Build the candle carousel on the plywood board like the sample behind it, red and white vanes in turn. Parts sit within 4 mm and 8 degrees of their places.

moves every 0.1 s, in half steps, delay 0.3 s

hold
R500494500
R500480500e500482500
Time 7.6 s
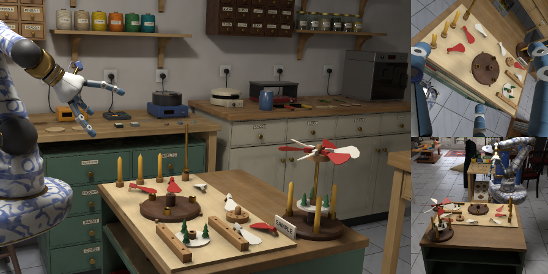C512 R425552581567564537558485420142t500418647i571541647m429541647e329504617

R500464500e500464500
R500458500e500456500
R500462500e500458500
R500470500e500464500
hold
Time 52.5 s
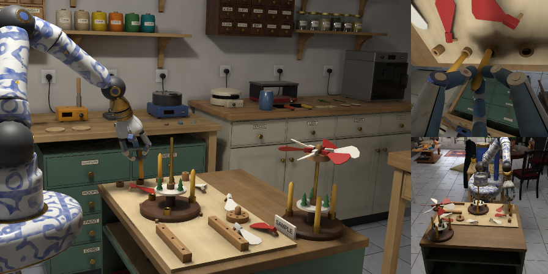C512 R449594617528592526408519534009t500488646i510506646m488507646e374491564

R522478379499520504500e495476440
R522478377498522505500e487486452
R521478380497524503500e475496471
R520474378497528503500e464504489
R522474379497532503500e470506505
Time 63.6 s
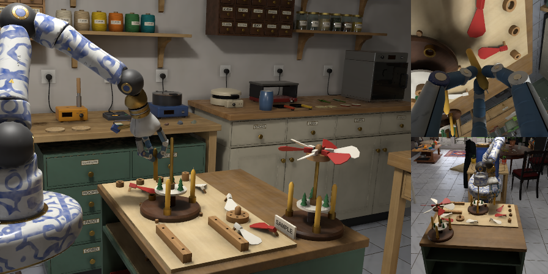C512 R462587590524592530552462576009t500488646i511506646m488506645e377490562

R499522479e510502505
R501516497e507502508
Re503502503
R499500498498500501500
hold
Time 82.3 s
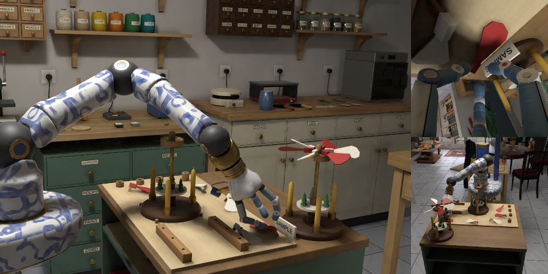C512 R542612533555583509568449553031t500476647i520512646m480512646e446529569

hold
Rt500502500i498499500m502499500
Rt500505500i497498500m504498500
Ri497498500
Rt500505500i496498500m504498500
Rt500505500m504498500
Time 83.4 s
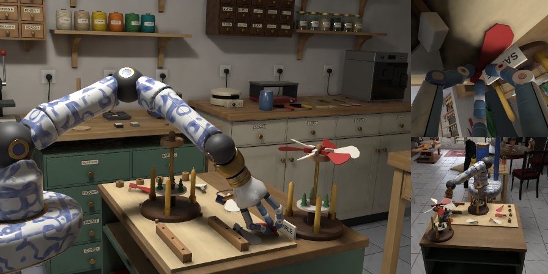C512 R545616534555583509567449553017t500485647i515509646m486509647e447531569

Ri496497500m505496499
Ri496496500m504496500
Ri496496500m500499500
Ri495496499
Rt500503499i498497499m502498499
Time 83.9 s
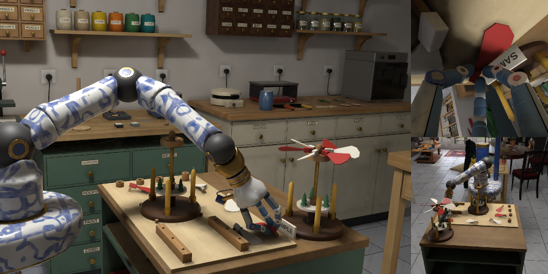C512 R545616534555583509567449553011t500483647i510507647m491506647e447531569

Rt500511495i490492493m513492492
Rt500518491i482487486m522486485
Rt500523487i477484480m526484479
Rt500522488i477485480
Ri477485480
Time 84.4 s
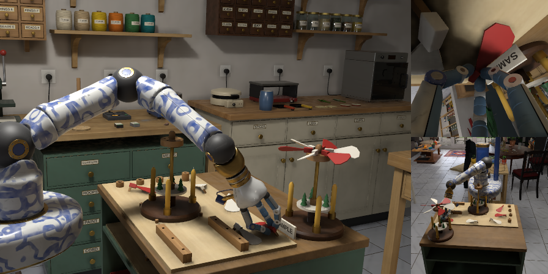C512 R545616534555583509567449553006t500483647i506505647m493505647e447531569

hold
hold
R499482498
R494460502501502502500
R473438520505510509500
R450426539512520515500
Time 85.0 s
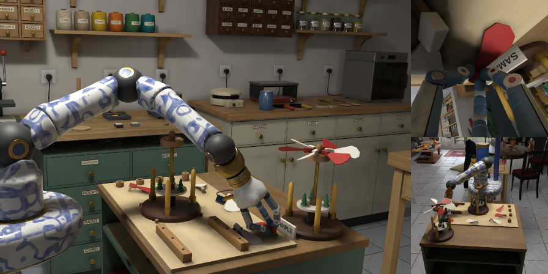C512 R545614534555583509567449553003t500484646i505504645m495504646e447530569

R432420552514530522500
R420422561516536528500
R417422564515542531500
R418420561515546531500
R421416558514548533500
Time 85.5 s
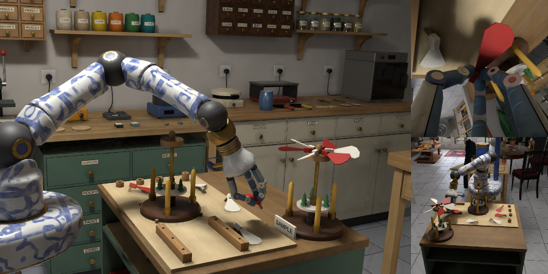C512 R531595544544589508584456533003t500484646i505504645m495504646e432518575

R420414554511552536500e460492519
R419414553508552535500e463494515
R417418553505550532500e465490510
R413420553505548530500e465488508
R409424554501546527500
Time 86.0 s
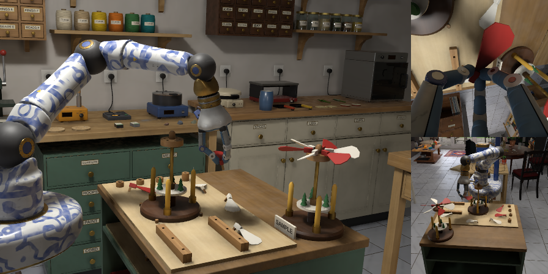C512 R509573559520598503597480487003t500484646i505504645m495504646e418513581

R411440553499542526500
R420460548498536524500
R451494528499522515500
R481520511
R497520503
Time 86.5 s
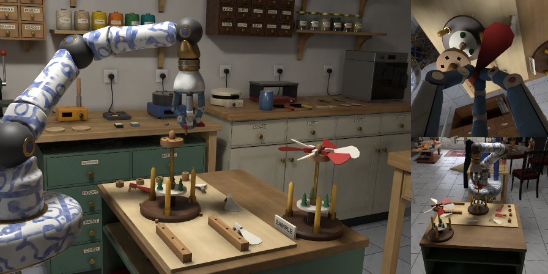C512 R485556573499600500586500449003t500484646i505504645m495504646e407511584

R500508500
hold
hold
hold
R500502500
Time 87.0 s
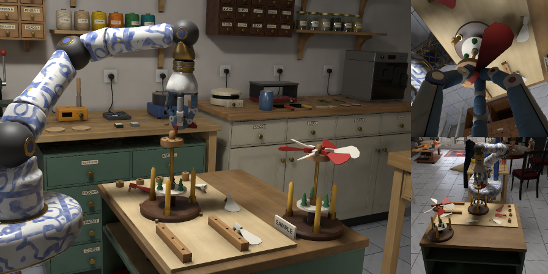C512 R483559575496600500584503446003t500484646i505504645m495504646e406512585

R500504500
R502506499
R502508499499502498500
R499510498
R498510501
R500510500
R502510499
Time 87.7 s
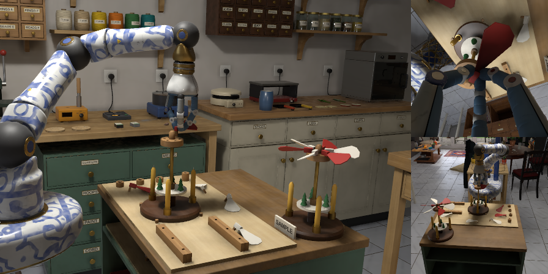C512 R483560574497600499584502445003t500484646i505504645m495504646e405513586

R500510500
R500510500
R500510500
R500510500
R500508500
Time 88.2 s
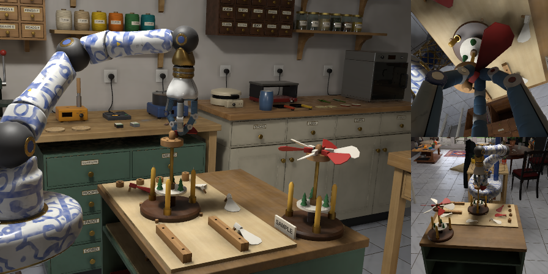C512 R483563574497600499584502445003t500484646i505504645m495504646e405513587

Re499508504
R499502498
hold
R500500500
hold
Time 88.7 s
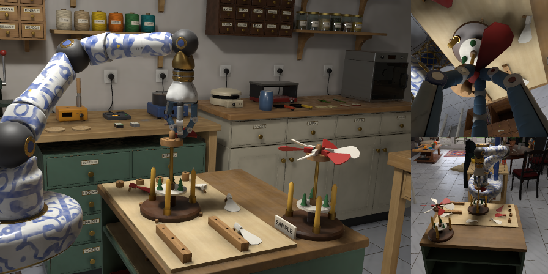C512 R483565574497600499584502445003t500484646i505504645m495504646e405515587

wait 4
Rt500513493i485491489m515490489
R499500498t500502499i497498499m503498499
Rt500499500i501500500m499500500
Rt500499500i501501500m499501500
Rt500499499i501501499m498501499
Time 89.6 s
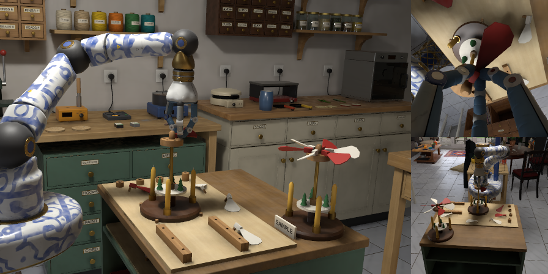C512 R483565574497600499584502445005t500483647i505505646m494504646e405515587

Rt500498499i501501499
Rt500496500i507503500m493504501
Rt500496500i508503501m492504501
Rm491504501
Rt500500501m492503501
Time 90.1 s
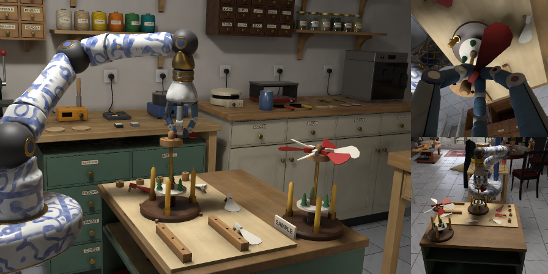C512 R483565574497600499584502445010t500480646i508506646m492506645e405515587

R500500500t500501500i503501500m492503501
R499498504t500503500m493503502
R500494506i502501500
R499490504
R501488502m501500500
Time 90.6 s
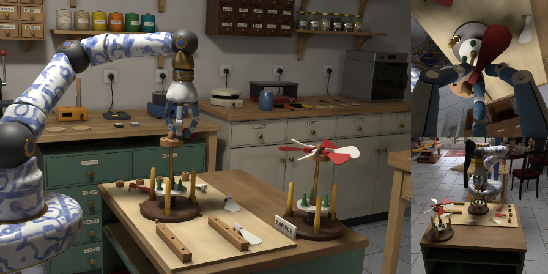C512 R483565575497600499584502445025t500478647i516509646m481510646e405515587

R501492502m503499499
Rm504498499
hold
hold
hold
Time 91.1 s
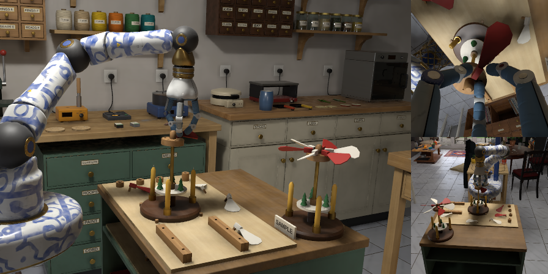C512 R483563576497600499583502445025t500480647i517510647m481511647e405514587

hold
R500484500
R500468500501502497500t500498500i502501500m498501500
R495456498508512487500
R485452495516522475500t500497500i503501500m498502500
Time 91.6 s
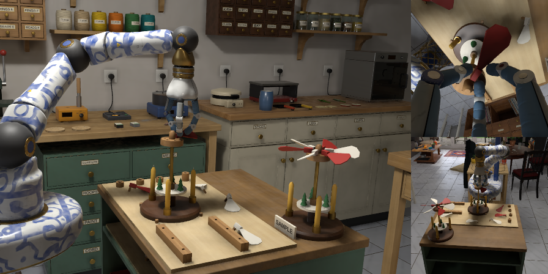C512 R483562576497600499584502445024t500480647i517510647m483510646e405514586

R477460489524530466500i502501500
R476474485527534463500t500499500e410498511
R476480485531536463500e412510515
R476482487532534465500e417516511
R481486488527526473500e437516508
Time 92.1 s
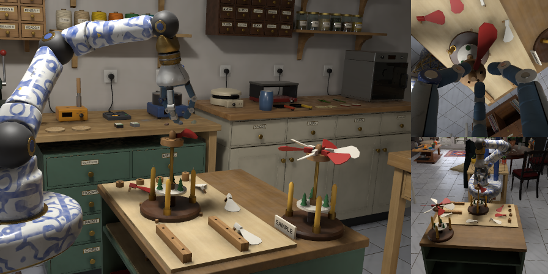C512 R480552574519598512572494431030t500477647i520511647m481512646e394509585

R487492492519518482500
R496496495510508492500
R499498498
hold
hold
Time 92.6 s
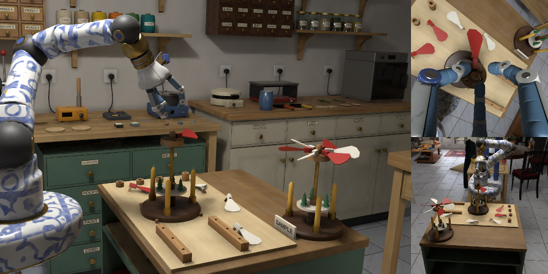C512 R476548572547584526552498415030t500477647i520512647m481512646e375512588

hold
hold
Re488482483
R500500500500502500500e469450449
Re461428422
Re465426408
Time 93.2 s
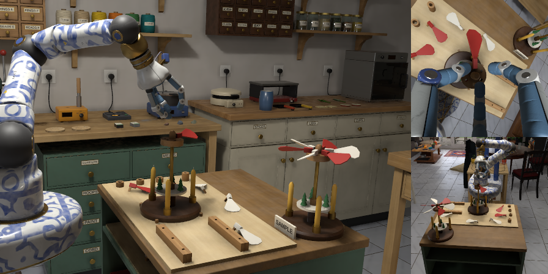C512 R476548572547585526552497415030t500477647i520512647m481512646e374511586

Re474430403
Re485440405
R498500501500500500500e494448407
Re500458411
Re506464415
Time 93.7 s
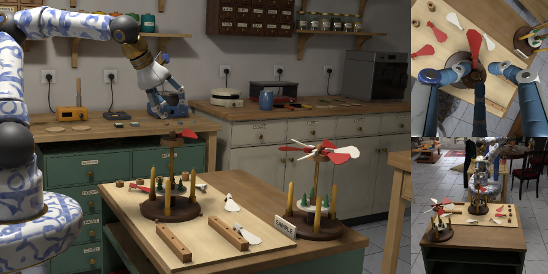C512 R476548572547585526552498414030t500477647i520512647m481512646e367495568

Re512470421
Re515478429
R501500502e517484434
Re518486443
Re518488449
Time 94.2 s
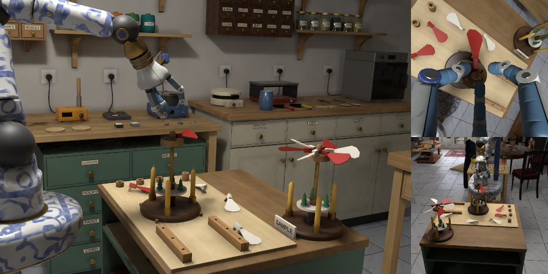C512 R476548572547585526552498415030t500477647i520512647m481512646e368483540

R500502500e516492456
Re516494460
hold
Re506498487
hold
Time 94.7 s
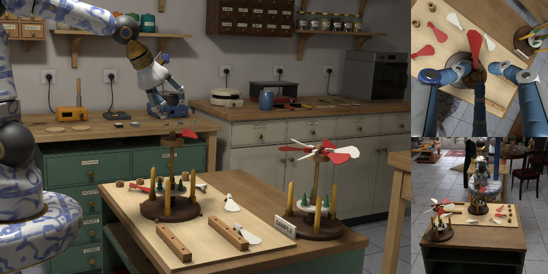C512 R476548572547584526552498415030t500477647i520512647m481512646e372480529

hold
hold
R518510504500498511500
R543522506499494522500t500499500m499500500
R575540509499490532500
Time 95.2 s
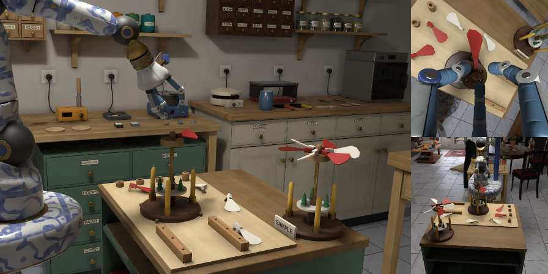C512 R476548572547584526552498415030t500477647i520512647m481512646e374480525

R593554511499488539500
R601568510502490540500
R600576511502490535500
R589582512503490531500
R582588515502492529500
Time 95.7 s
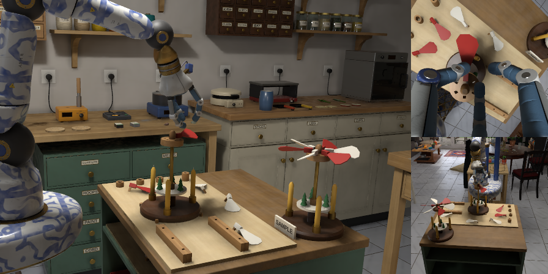C512 R492558574521594527557511418031t500476647i520512647m480512646e412483525

R574596518501492527500
R568602522503492526500
R560604525504494524500
R554600527504494522500
R542580521502496516500
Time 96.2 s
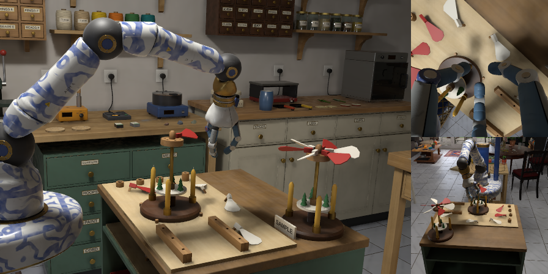C512 R514581578490595529558529424031t500476647i520512647m480512646e450510530

R529556515502498510500
R513526506
R505508502
R502498499500500500500
hold
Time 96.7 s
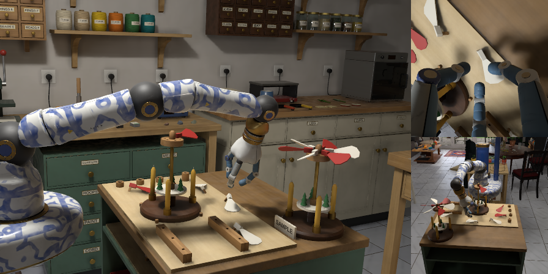C512 R524601583473592530555540427031t500476647i520512647m480512646e464539539

hold
R489524510500502494500
R475550520499502492500
R473554518498502494500
R482548515
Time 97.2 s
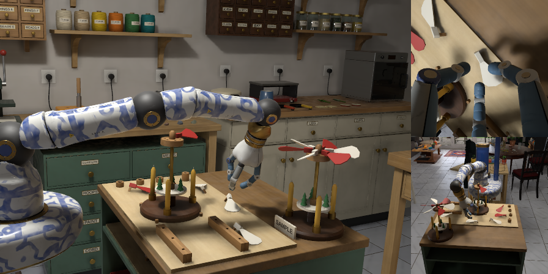C512 R525602584473591530555540427031t500476647i520512647m480512646e465543540

R493528509
hold
hold
Rt500503500i498499500m502499500
R500500500t500505500i496498500m504498500
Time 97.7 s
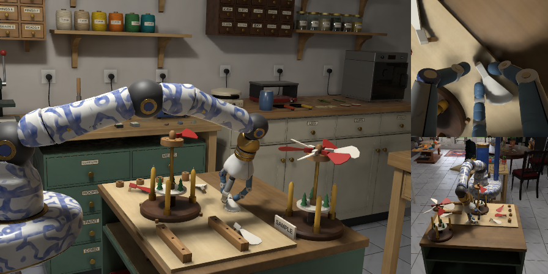C512 R520614588476593529555538426031t500476647i520512647m480512646e463535538

Rt500505500i496498500
Rt500505500i496497500m504498500
Rt500505500i496497500m504498500
Rt500505500i495497500m504498500
Rt500505500i499500500m504498500
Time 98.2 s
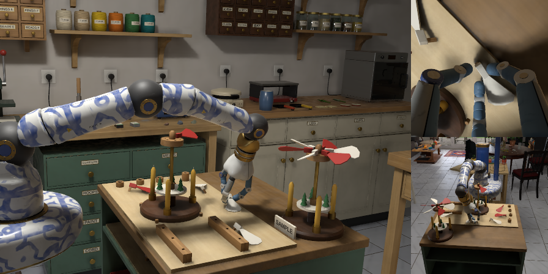C512 R520614588477593529555538426024t500480647i517510647m482510646e463535538

Rt500506500m505498500
Rt500506500m505498500
Rt500506500m505497500
Rt500507500m505497500
Rt500506499m506497499
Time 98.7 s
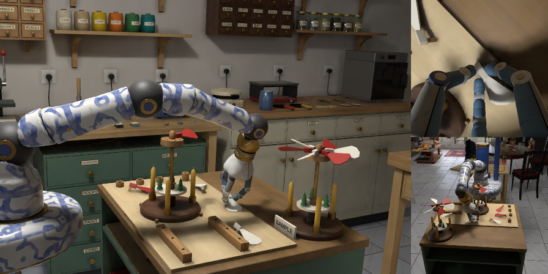C512 R520614588477593529555538426015t500487647i516509648m487507647e463535538

Rm506497500
Rt500510494i487492493m511495493
Rt500517489i477486486m519489485
Rt500522485i471482480m525486478
hold
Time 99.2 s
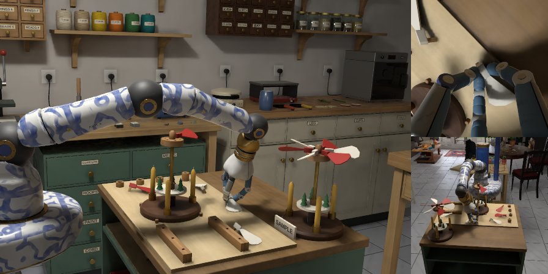C512 R520614588477593529555538426008t500493648i517511648m493504648e463535538

Rt500516491i480486488m518490487
Rt500515491i481487488m517490487
hold
hold
R500482500
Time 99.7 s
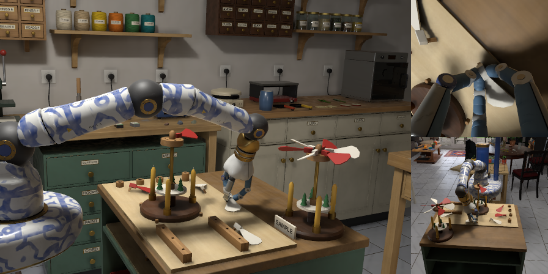C512 R520614588477593529555538426004t500495647i515510647m494503646e463535538

R497462499501496497500
R487436488502482493500
R475418473504466488500e474432469
R463408462507450483500t500516490i479486487m519490486e464418458
R455408459505440479500t500518489i477484485m521488484e455416459
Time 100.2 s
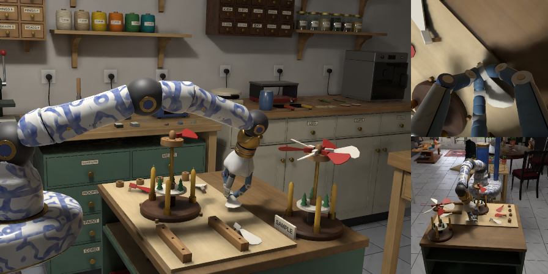C512 R520609587477593529558537427004t500495647i514510647m494503646e461530537

R448404461505436479500t500520487i475483483m523487482
R443402465506436481500t500521486i474482481m524486480
R440400469505434483500
R439402471505434483500
R437406472505434485500
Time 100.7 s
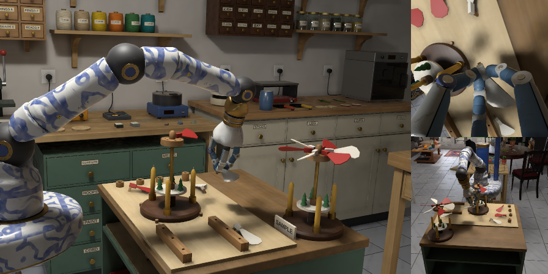C512 R509584578481595523591526467003t500495646i514510646m494503646e448507526

R433414469503434486500i474483482
R434432471502436487500
R438454476502442489500
R461488486502462495500
R487516494i474482482
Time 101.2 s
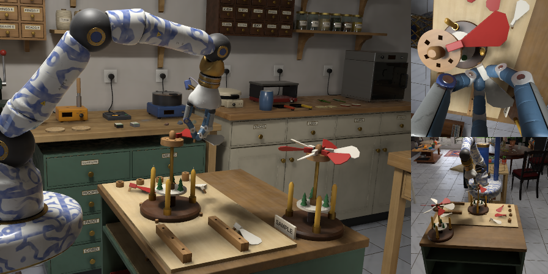C512 R493562570483597517597513520003t500495646i514510646m494503646e433494521

R502520499t500518488i477484484m521488483
Rt500515491i481486489m517490488
hold
hold
Ri481486488
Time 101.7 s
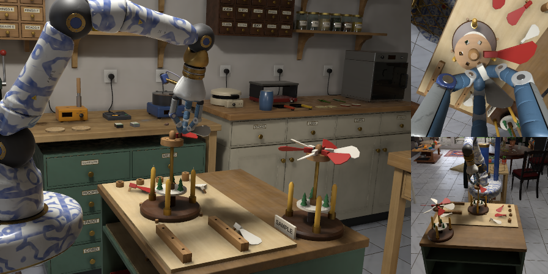C512 R485559566484598514588508547003t500495646i514510646m494503646e424489519

R500502500498498501500
R500504500498496501500
R502506499498496501500
R500508500500496500500
R500510500
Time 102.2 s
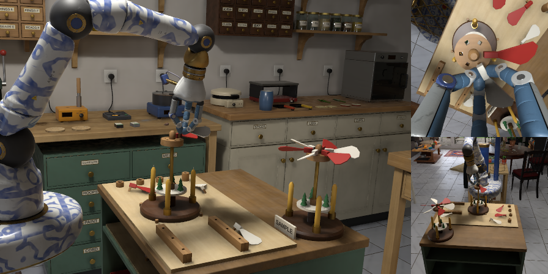C512 R485560566483598513588509547004t500495646i514510647m494503646e425489520

R500512500
R499512498
R499510498
R500510500
R500510500
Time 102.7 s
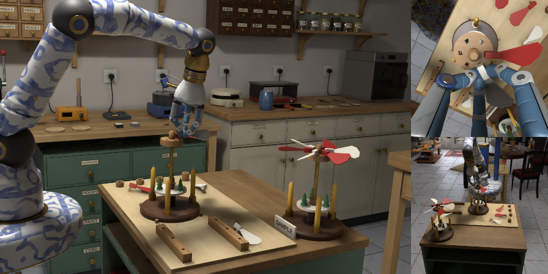C512 R485562566483598512586509549004t500495646i514510647m494503646e426490520

R500508500
R500500500t500517490i478485486m520489485
Rt500518489i477484485m521488484
hold
hold
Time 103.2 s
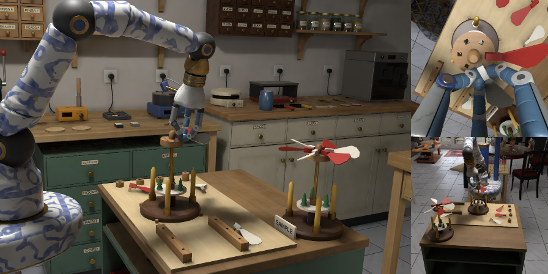C512 R485564566483598512587509549004t500495646i514510647m494503646e426490520

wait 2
Rt500515492i481487489m517490488
Rt500506497i492495497m507496496
Rt500499500i501500500m500501500
Ri501500500m499501500
Rt500498499i501500499m499501499
Rt500498499i501501499m499501499
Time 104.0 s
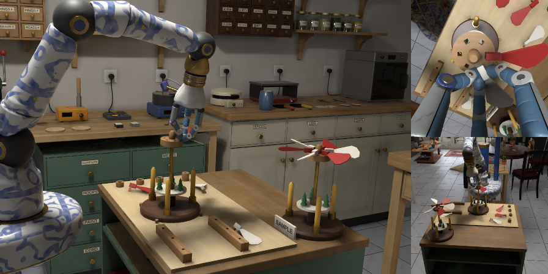C512 R485564566483598512587509549005t500494647i515511647m493503646e426490520

Rt500493500i503502499m495503500
Rt500487500i506503499m493505500
Rt500487501i505501500m493504501
Ri502499500
Rt500498500m497502500
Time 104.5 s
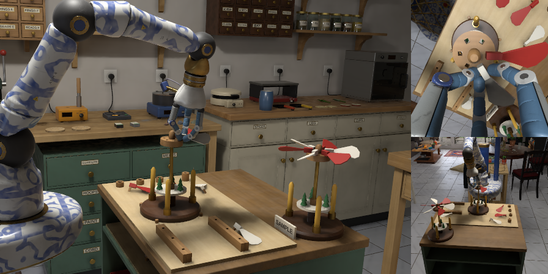C512 R485564566483598512587509549014t500489646i518513646m489506646e426490520

R501498502t500501500i498498500m498501500
R504496505i497498500
R504490505t500501500i497498500
R503486503i497498500
R503490501
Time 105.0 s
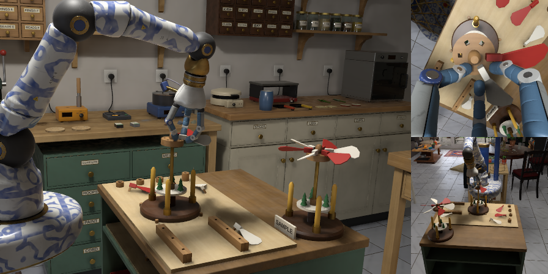C512 R485564566483598512587509549027t500479647i521512646m483509646e426490520

hold
hold
hold
R502482499
R499466504498502501500t500499500i501501500m498501500
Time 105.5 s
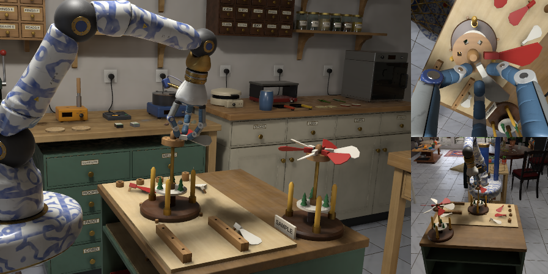C512 R486562567483598512587509549024t500480647i518510646m483510646e427490520

R481460530497518503500
R460466561495536508500t500497500i503502500m497502500
R446486585492550513500
R443512597489558517500t500498500
R453542600490560519500
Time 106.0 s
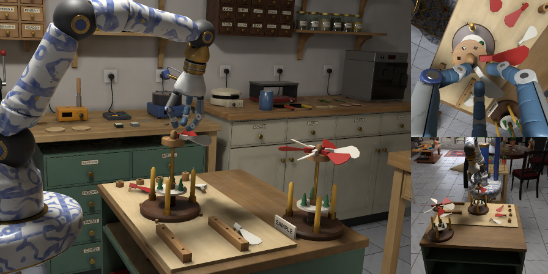C512 R482555574482598512592512537027t500478647i519511646m481511646e425489523

R469566596489560517500
R486582590489558517500
R498592584489556517500
R510598575488554515500e556554550
R517602570488552513500
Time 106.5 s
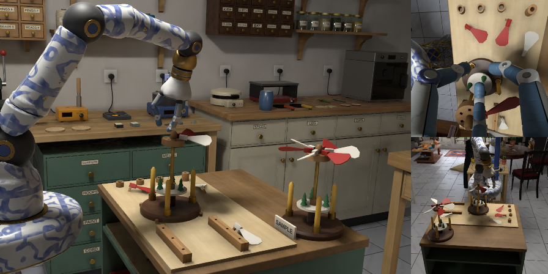C512 R472567599475596513595527483031t500476647i520512646m480512646e430494536

R527604565488550513500
R533602556488548513500
R529582540491538510500
R520558527494528506500
R511530513
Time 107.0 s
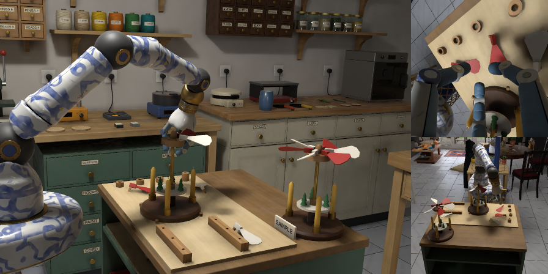C512 R476593618468594515571534439031t500476647i520512646m480512646e444511551

R506510504500504500500
hold
hold
R491528503496500501500
R480556509493500505500
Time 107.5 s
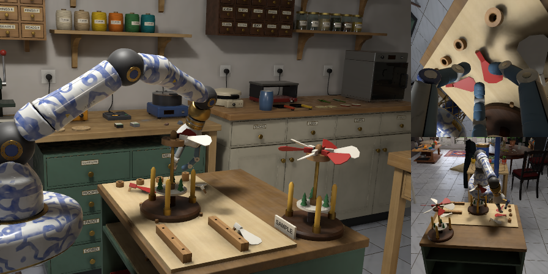C512 R479601622467593516562534429031t500476647i520512646m480512646e447518555

R476562511
R481550507498500501500
R488528502
hold
hold
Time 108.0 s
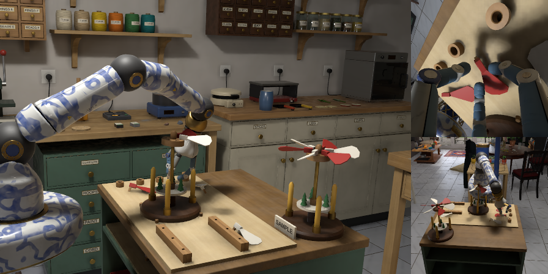C512 R475613623465593513561533428031t500476647i520512646m480512646e449522559

Rt500503500i498499500m502499500
Rt500505500i496498500m504498500
Rt500505500m504498500
Rt500505500i496498500m504498500
Rt500505500i496498500m505498500
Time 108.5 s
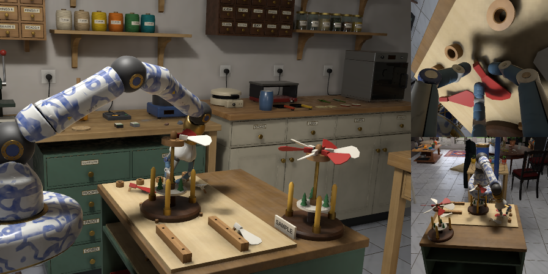C512 R475614624465593513561533428027t500479647i519511646m481511647e449523559

Rt500505500i496497500m505498500
Rt500505500i500499500m505498500
Rt500505500i501500500m506498500
Rt500505500m506498500
Rt500506499m506498499
